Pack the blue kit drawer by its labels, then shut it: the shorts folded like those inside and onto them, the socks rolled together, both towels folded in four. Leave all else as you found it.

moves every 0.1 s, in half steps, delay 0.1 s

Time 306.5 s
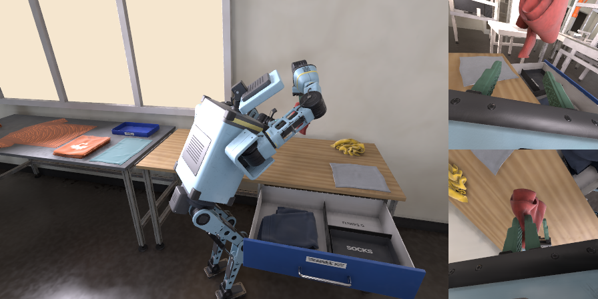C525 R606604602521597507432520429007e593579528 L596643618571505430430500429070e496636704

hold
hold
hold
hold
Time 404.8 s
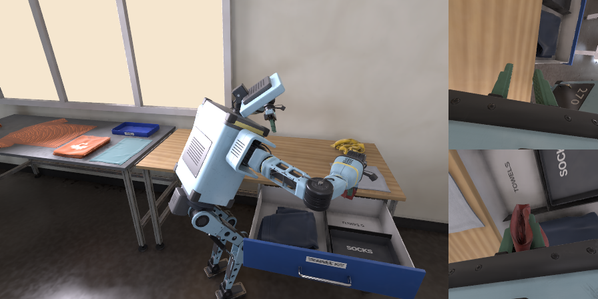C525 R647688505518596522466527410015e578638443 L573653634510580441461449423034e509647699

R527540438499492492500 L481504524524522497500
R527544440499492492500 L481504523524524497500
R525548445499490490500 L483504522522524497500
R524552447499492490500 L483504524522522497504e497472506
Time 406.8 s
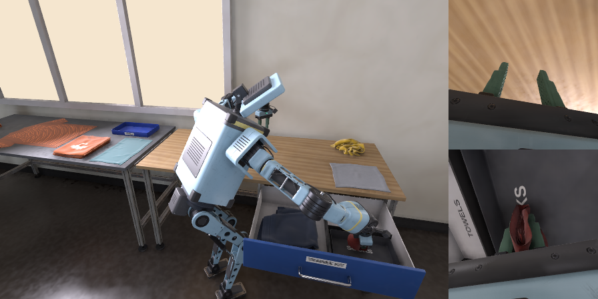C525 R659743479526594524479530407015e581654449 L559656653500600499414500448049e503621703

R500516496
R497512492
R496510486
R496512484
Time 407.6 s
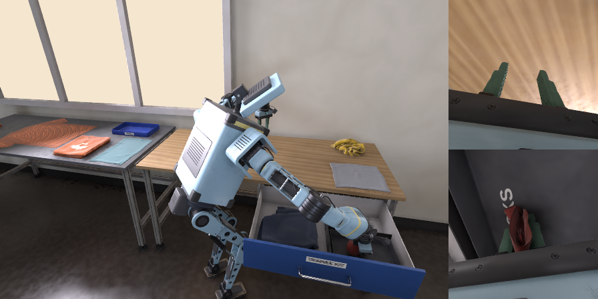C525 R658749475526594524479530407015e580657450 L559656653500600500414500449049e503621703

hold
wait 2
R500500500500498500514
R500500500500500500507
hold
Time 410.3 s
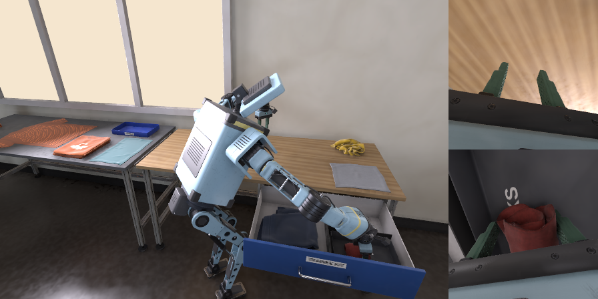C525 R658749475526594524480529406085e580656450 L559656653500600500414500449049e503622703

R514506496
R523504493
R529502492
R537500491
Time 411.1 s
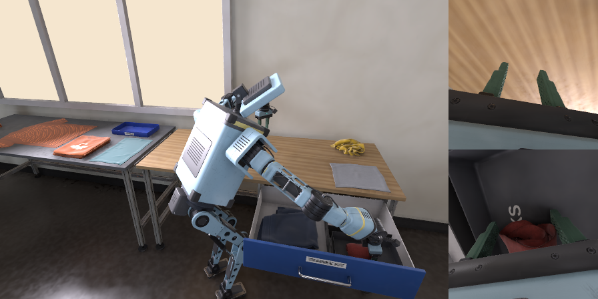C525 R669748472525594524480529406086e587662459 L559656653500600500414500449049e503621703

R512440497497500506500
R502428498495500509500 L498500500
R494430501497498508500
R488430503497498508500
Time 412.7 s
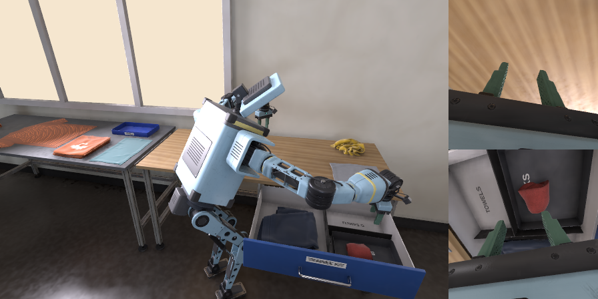C525 R660694475504599515476515404060e583639448 L559656653500600500414500449049e503621703

hold
hold
hold
hold
R498494502500496500500
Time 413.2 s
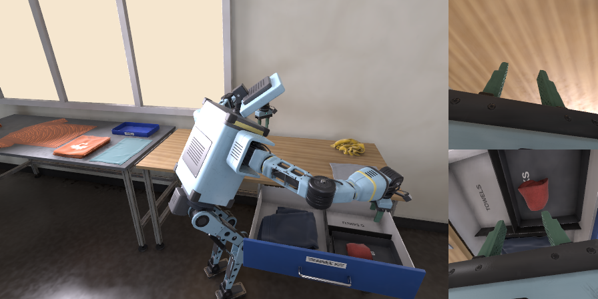C525 R659692475504599515476515404060e583639448 L559656653500600500414500449049e503621703

R496486502500492500500
R497480504500488500500
R495480507498486500500
R493480511498484498500
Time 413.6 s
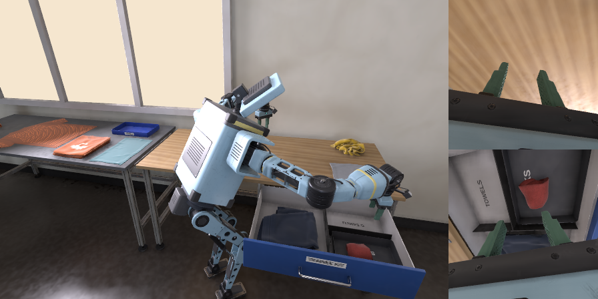C525 R658689476502599514484515402060e583638448 L559656653500600500414500449049e503621703

R490478515500482498500
R486478518500482498500
R484478520498480500503
R483478524498476500500
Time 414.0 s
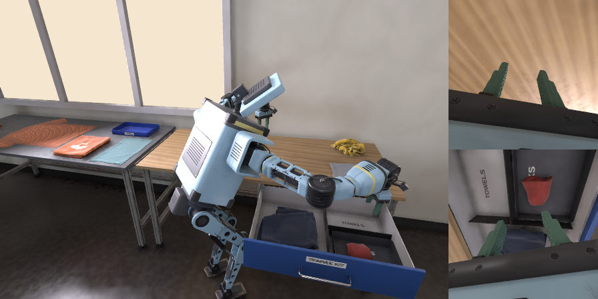C525 R656684480501599514499514401063e583637447 L559656653500600500414500449049e503621703

R481478528500476498496
R480478531500474498500
R476478533500472498500
R474480537498470498500
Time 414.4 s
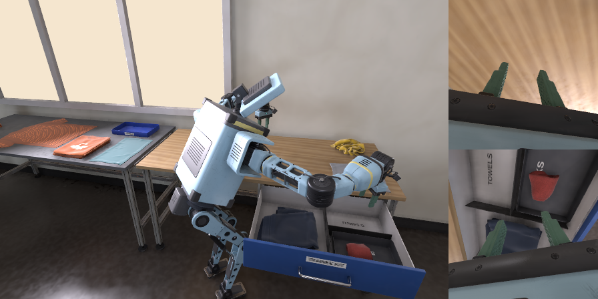C525 R651679487500599513519513403059e583636447 L559656653500600500414500449049e503621703

R472480538498470498500
R471480540498468498500
R471480542500466498503
R471480544500466498500e507494505
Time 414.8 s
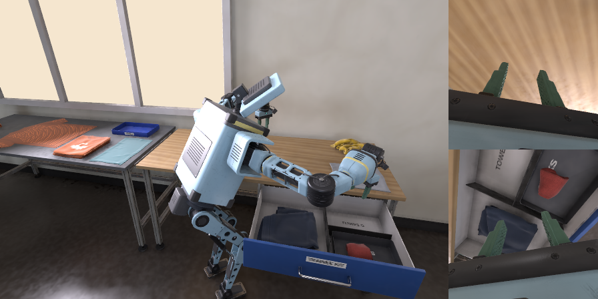C525 R645674496499599512543511410059e583636448 L559656653500600500414500449049e503621703

R471482542498466498497e509492507
R471484542498466498500
R471484544498468500500
R471484544500468500500
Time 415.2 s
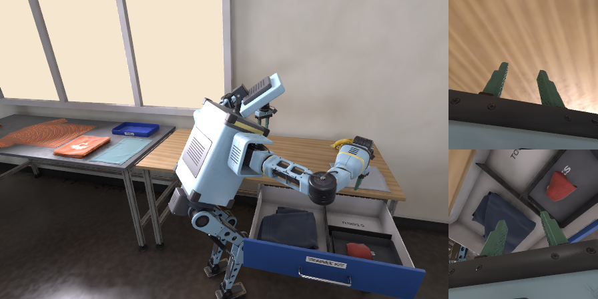C525 R639671504498600510562509422056e585635449 L559656653500600500414500449049e503622703

R471484544500466498500
R469484542498466498500
R469486542498468498500
R471486544500468498503
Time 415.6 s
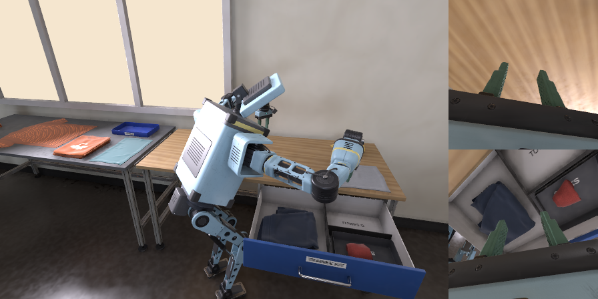C525 R631667515497600508582507443056e589636453 L559656653500600500414500449049e503622703

R471486544500466498500
R471486544498466498497
R471488544498466498500
R469488544498466498500e521494528
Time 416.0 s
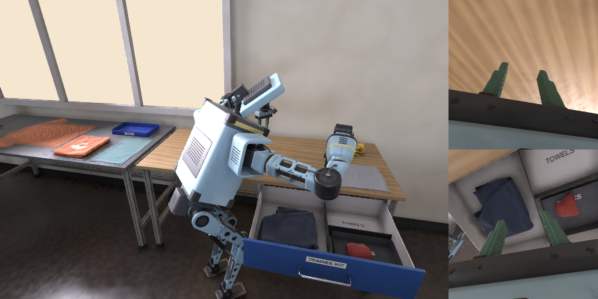C525 R626664524497600506593505463054e592636457 L559656653500600500414500449049e503622703

R469488544498468498500e519486524
R471488544500468498500e519482526
R471488544500466498500e520482528
R471488542498466498500e520480530
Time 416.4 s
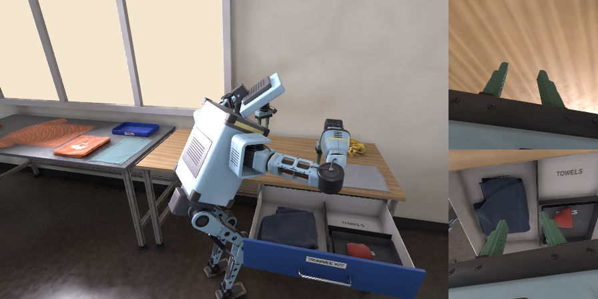C525 R618662535497600504600503492054e598633464 L559656653500600500414500449049e503622703

R471488542498468498503e518474528
R473490542500470498500e518482532
R475490539500472498495e516482528
R476492535498474498500e514474529
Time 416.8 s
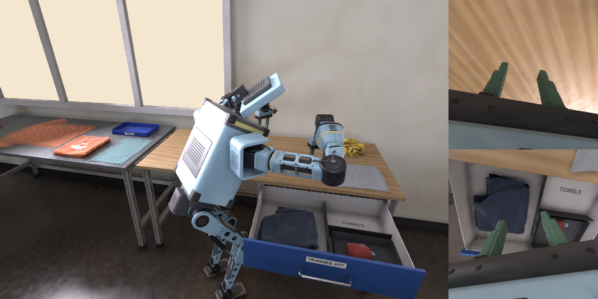C525 R612659544498600502599501515051e602628471 L559656653500600500414500449049e503621703

R478492533498476498500e511472525
R480494531500476500500
R481494528500478500500
R483496526500480500500
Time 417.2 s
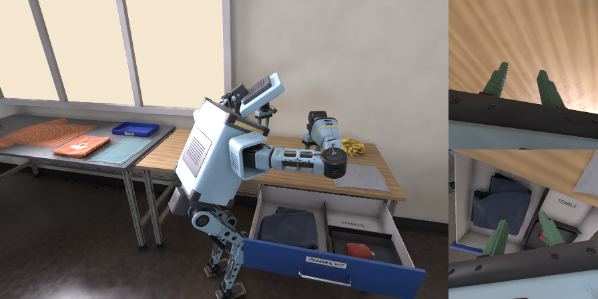C525 R608658550499600501595501531051e604624476 L559656653500600500414500449049e502621703

R483494524500482498500e509482521
R485494522500484498500e504476518
R486494518500486498500e504484518
R505504493500506502500e499506494 L500502502
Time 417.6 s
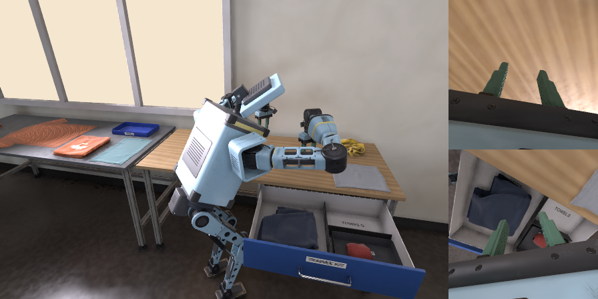C525 R604657555500600500590500544051e605621481 L559656653500600500414500449049e503622703

R512502484500512502500e496508486
hold
R507500491500508500500
hold
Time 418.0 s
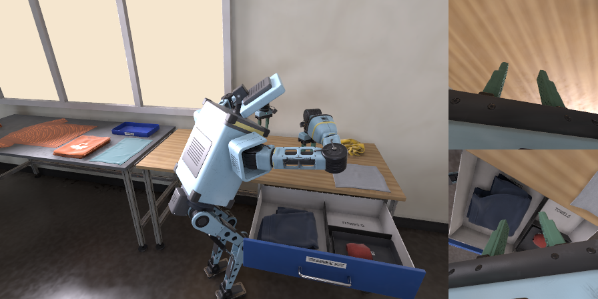C525 R605657554500600500591500541051e605621480 L559656653500600500414500449049e503622703

R502496498e500514502 L500496500e504504500
R500480500e505518509 L500480500e510512497
R500462500e503508512 L500462500502500498500e511506495
R500450500502500498500e500494514 L500450500e511494491
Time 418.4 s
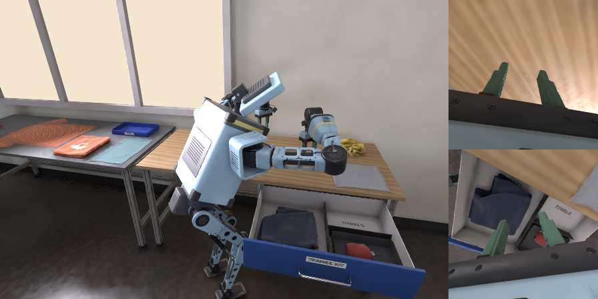C525 R605652554500600500592500540051e606623482 L559651653501600500414501449049e504623702

R500446500e498488516 L500446500e511488489
R500446500e496480515 L500446500e508480487
R500454500e493478511 L500454500e505478487
R500468500e491480507 L500466500e499478488
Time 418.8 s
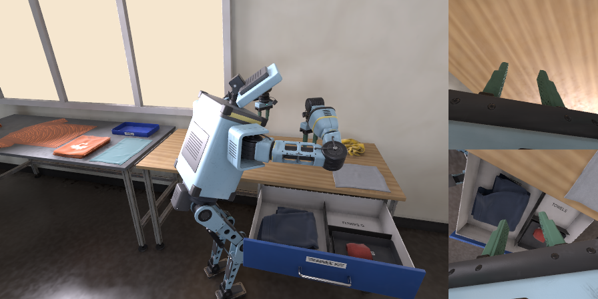C525 R605640554501600501592499540051e605619485 L559639653501600500414501449049e506619699

R500486500498500502500e488482501 L500486500e491480491
R500502500 L502502500498500502500
hold
hold
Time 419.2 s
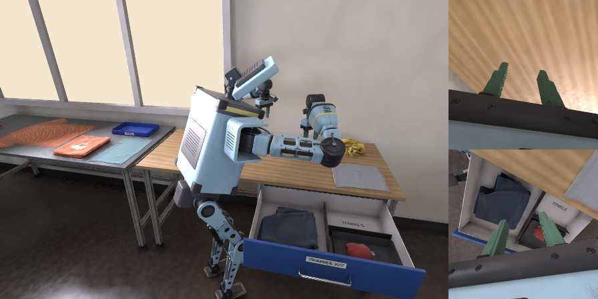C525 R605640554499600500592501540051e603618485 L559639653499600499414499449049e505617698

L500494500
R500496500
E494497
E474487
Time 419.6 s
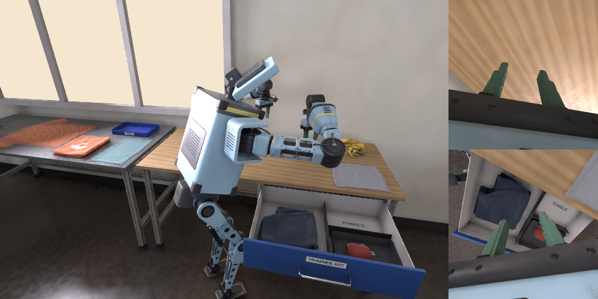C525 R605639554500600500592500540051e603617485 L559638653500600500414500449049e505617698

E443472
E411456
E389445
E385443
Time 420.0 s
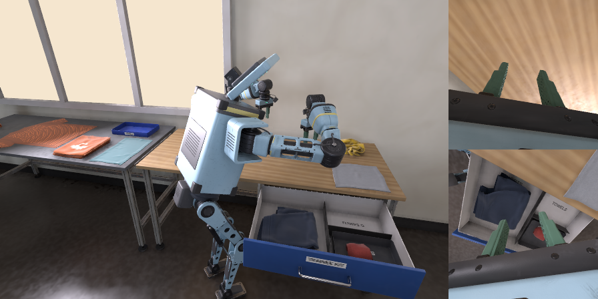C525 R605639554500600500592500540051e603617485 L559638653500600500414500449049e505617698

E400450
E431466
hold
hold
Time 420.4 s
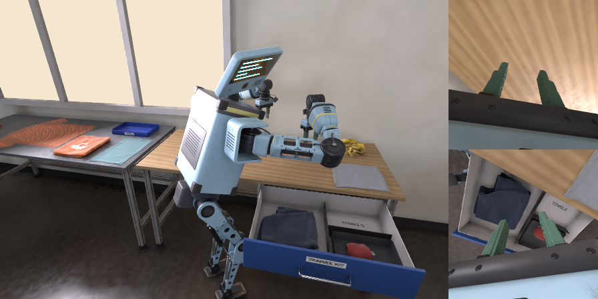C525 R605639554500600500592500540051e603617485 L559638653500600500414500449049e505617698

hold
hold
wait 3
E509502
E530507
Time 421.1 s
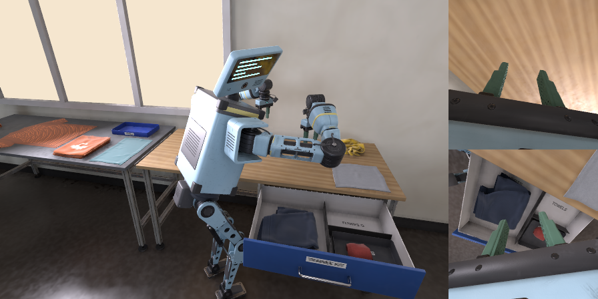C525 R605639554500600500592500540051e603617485 L559638653500600500414500449049e505617698

E561514
E593522
E620529
E639533
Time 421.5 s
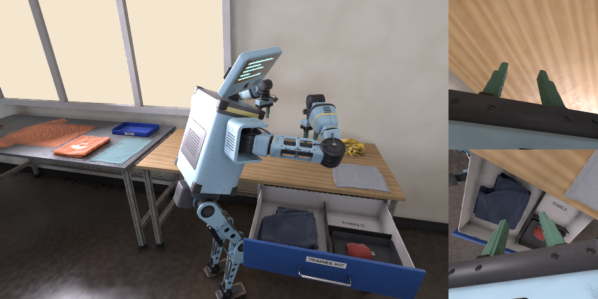C525 R605639554500600500592500540051e603617485 L559638653500600500414500449049e505616698

E648535
E645535
E631532
E607526
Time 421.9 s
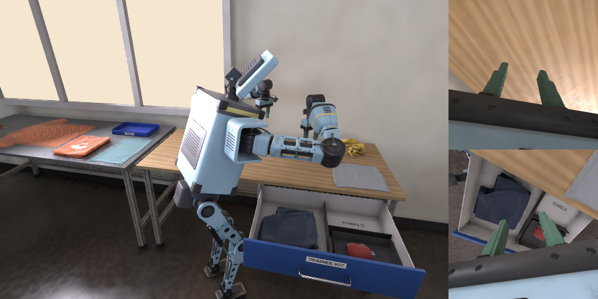C525 R605639554500600500592500540051e603617485 L559638653500600500414500449049e505616698

E575518
hold
hold
hold
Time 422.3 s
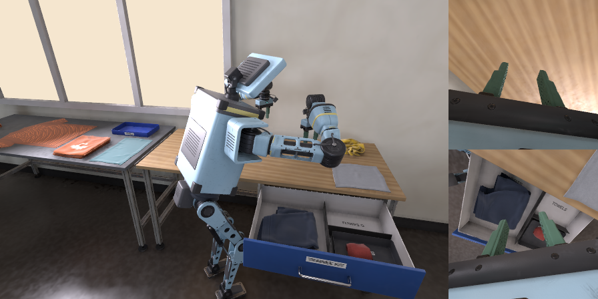C525 R605639554500600500592500540051e603617485 L559638653500600500414500449049e505616698

hold
hold
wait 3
B498498501
B495495502
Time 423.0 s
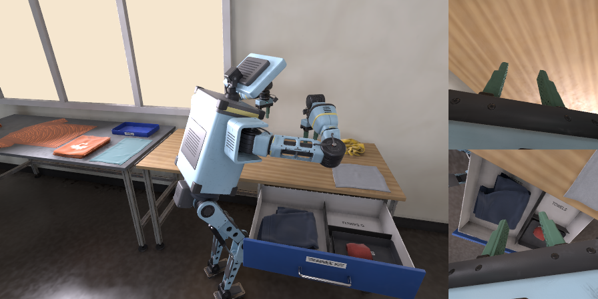C525 R605639554500600500592500540051e603617485 L559638653500600500414500449049e505616698

B491492503
B488490504
B485487506
B483484507
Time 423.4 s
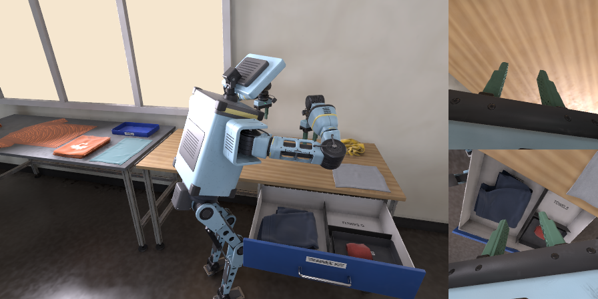C525 R602639549500600500591500542051e602617480 L555638648500600500415500448049e500616692

B480482507
B477480508
B475477509
R498500499 B472475511
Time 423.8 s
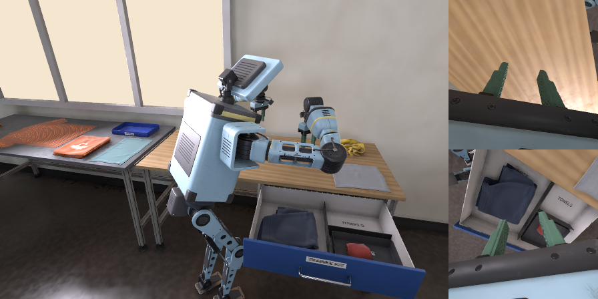C525 R597639540500600500590500544051e598617471 L547638637500600500416500445049e492617680

B470473511
B468471512
B466469513
B464467514
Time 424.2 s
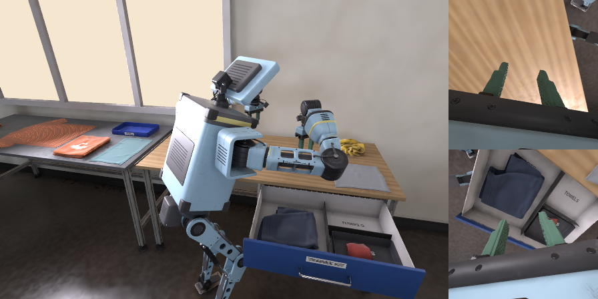C525 R591639526500600500588500547051e594617457 L537638622500600500418500442049e480617662

B463466514
B461464514
B460463515
B459462516
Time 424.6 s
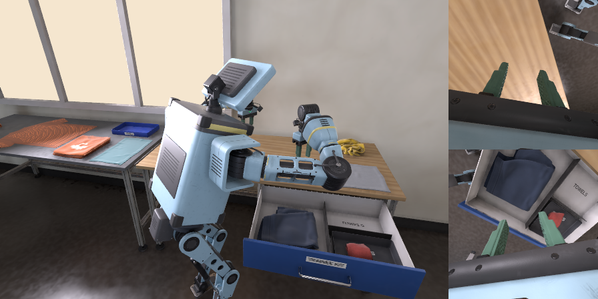C525 R583639509500600500586500551051e590617441 L525638602500600500421500439049e466617640

B458462516
B457461516
B457461516
B457461516
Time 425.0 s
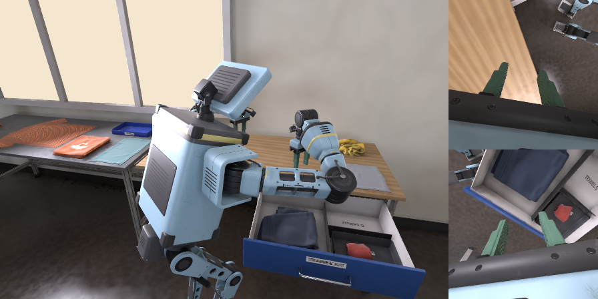C525 R576639490500600500583500555051e586617422 L513638580500600500424500435049e453617615

B457460516
B457460516
B457461516
B458462516
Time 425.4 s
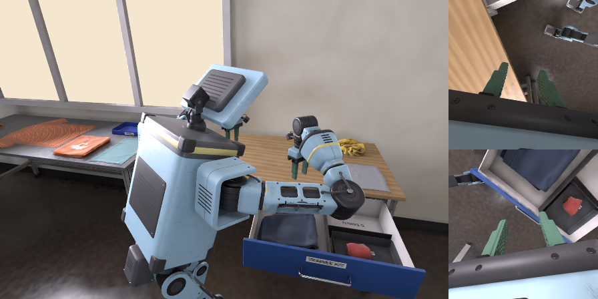C525 R570639473500600500581500559051e584617408 L504638560500600500427500432049e443617596

B459463515
B460464515
B462465515
B463466514
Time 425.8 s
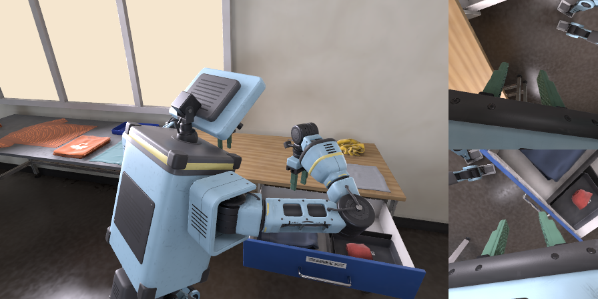C525 R565639455500600500578500563051e581617390 L494638538500600500430500428049e432616571

B464467513
B466469512
B469471512
B471473511
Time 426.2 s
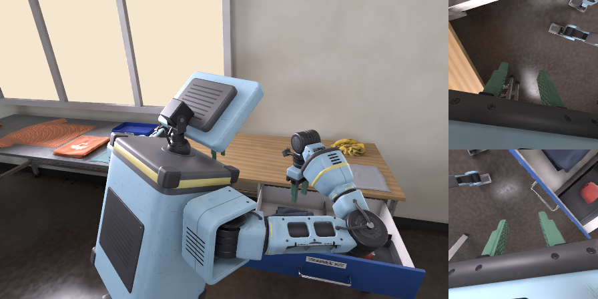C525 R561639438500600500575500566051e580617374 L487638519500600500433500425049e423617548

B473475510
B475478509
B477480509
B480482508
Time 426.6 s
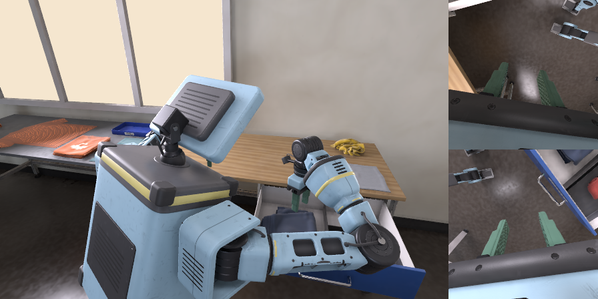C525 R559639426500600500573500568051e580617362 L483638504500600500436500423049e417616531

B483485506
B486488505
B489491504
B493493503
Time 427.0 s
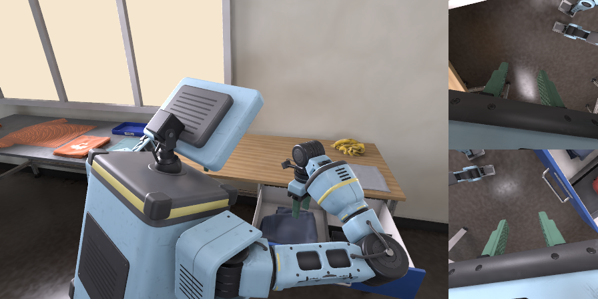C525 R557639418500600500572500570051e580617353 L479638495500600500437500422049e413616519

B496495502
hold
B499499500
B499499501
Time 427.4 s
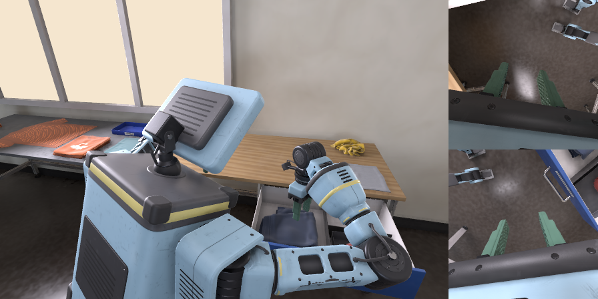C525 R557639417500600500572500570051e580617352 L479638494500600500438500422049e413616517

B500497502
B500495503
B499494504
B499493505
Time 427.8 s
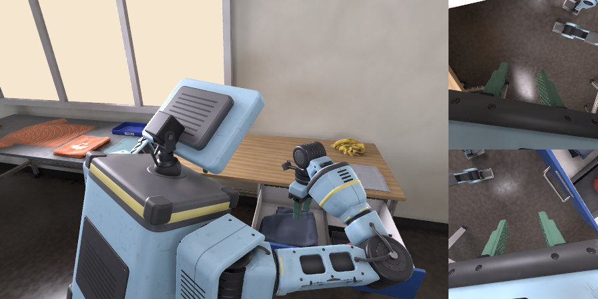C525 R558639416500600500571500570051e581617351 L480638493500600500438500421049e413616515

B499492505
B499490506
B500489507
B500488508
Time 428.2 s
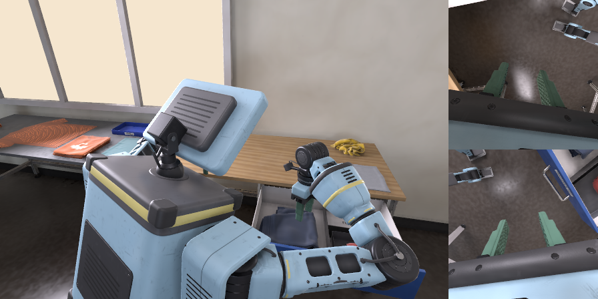C525 R560639415500600500570500572051e585617351 L480638490500600500440500420049e413616511

B499487508
B499485509
B499484510
B499483511
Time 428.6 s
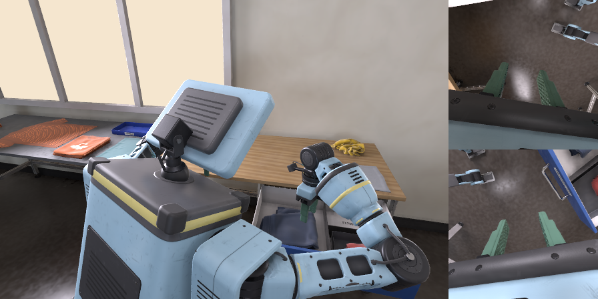C525 R563639414500600500568500574051e590617350 L481638486500600500442500419049e414616506

B499482512
B499481513
B498480513
B498478514
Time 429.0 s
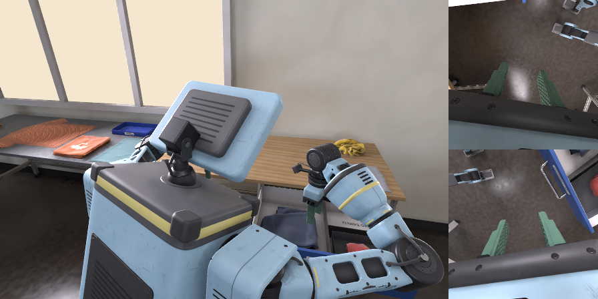C525 R568639412500600500565500576051e596617349 L483638481500600500445500416049e415616498

B499477515
B499476515
B498475516
B498474517
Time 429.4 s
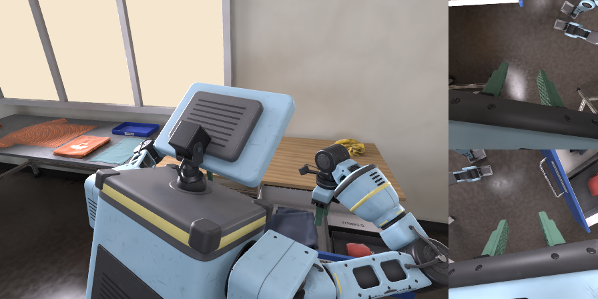C525 R573639411500600500561500579051e603617349 L485638476500600500449500414049e416616491

B499474517
B499473517
B498471518
B498470519
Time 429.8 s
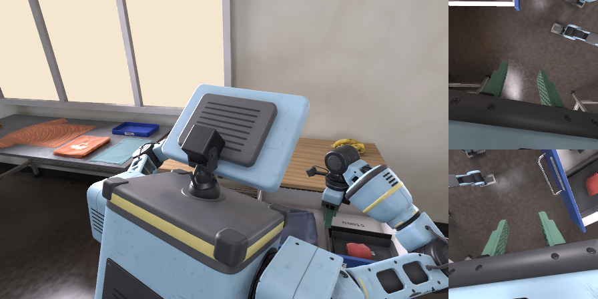C525 R580639409500600500557500582051e615617349 L488638469500600500454500411049e419617478

B498470520
B498469520
B498468521
B498467521
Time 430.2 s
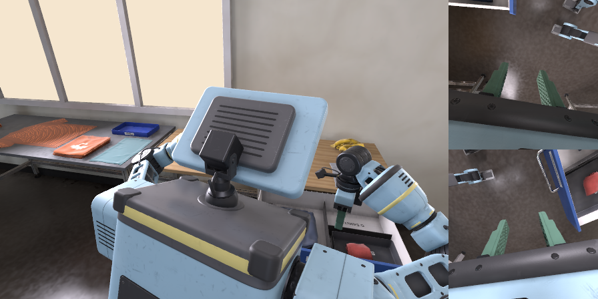C525 R587639407500600500551500586051e626617349 L492638461500600500460500408049e422616466

B498466522
B498465522
B499465523
B499465523
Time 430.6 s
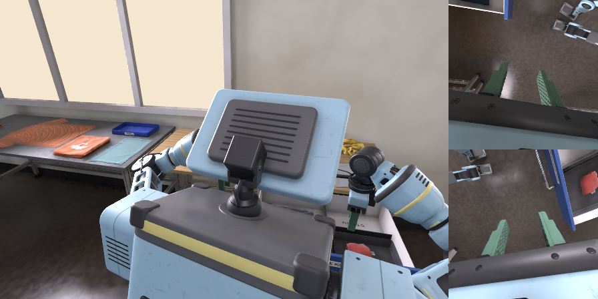C525 R596639405500600500545500589051e638617351 L497638452500600500466500406049e427616453

B498464523
B498463523
B498462524
B498462525
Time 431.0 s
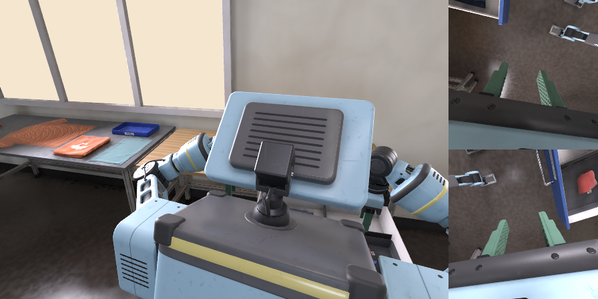C525 R603639404500600500539500592051e648617353 L502638445500600500472500404049e431617443

B498462525
B498462525
B498461525
B498460525
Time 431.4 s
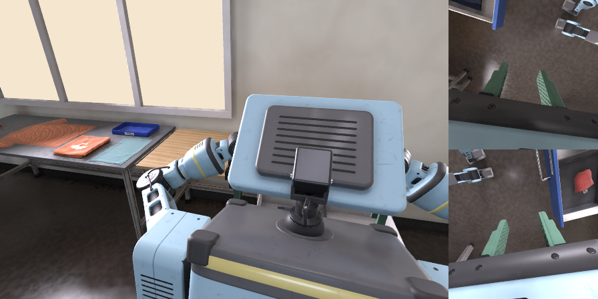C525 R614639404500600500531500595051e664617357 L509638436500600500481500402049e440616426

B498460525
B498460526
B498460526
B498460526
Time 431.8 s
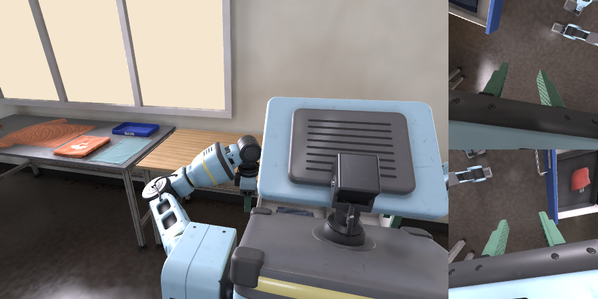C525 R624639405500600500523500597051e678617362 L517638428500600500489500401049e449616413

B498460526
B497459526
B497459526
B498459526
